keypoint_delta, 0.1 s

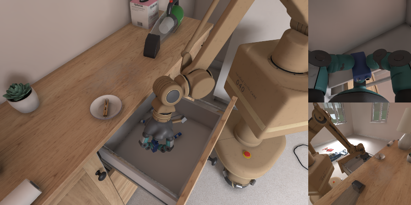R -5 595 324, -18 93 -31, -2 -32 -95, 22, tips 0 -20 109, 20 12 109, -18 10 109. Camera 726, -1 75 66, 100 1 0

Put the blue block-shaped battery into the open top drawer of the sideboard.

R509546494505496483510506510t500505497i493494493m505497496
